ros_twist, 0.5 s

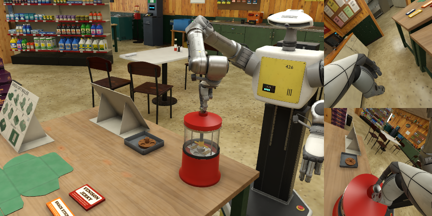R 589 -166 351, 1 -2 -100, -73 -68 1, 14, tips 15 30 134, 16 71 135, 7 48 67, -11 46 61. L 600 276 204, 0 0 -100, -99 -17 0, 30, tips 15 -27 134, 25 -73 135, 7 -74 135, -11 -44 71. Base. Camera 1568 411 794, -72 -59 -37, -64 77 0

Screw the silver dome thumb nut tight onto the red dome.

right_twist: {linear: {x: -0.001, y: 0.001, z: -0.002}, angular: {x: 0.00, y: -0.01, z: -1.92}}
right_gripper: {position: 0.000}
right_thumb: {thumb_x: 0.000, thumb_y: 0.000, thumb_z: 0.000}
right_index: {index_x: 0.000, index_y: 0.000, index_z: 0.000}
right_middle: {middle_x: 0.000, middle_y: 0.000, middle_z: 0.000}
right_ring: {ring_x: 0.000, ring_y: 0.000, ring_z: 0.000}
left_twist: {linear: {x: 0.000, y: -0.001, z: 0.001}, angular: {x: 0.00, y: 0.00, z: 0.00}}
left_gripper: {position: 0.030}
left_thumb: {thumb_x: 0.000, thumb_y: 0.000, thumb_z: 0.000}
left_index: {index_x: 0.000, index_y: 0.000, index_z: 0.000}
left_middle: {middle_x: 0.000, middle_y: 0.000, middle_z: 0.000}
left_ring: {ring_x: 0.000, ring_y: 0.000, ring_z: 0.000}
cmd_vel: {linear: {x: 0.000, y: 0.000}, angular: {z: 0.000}}
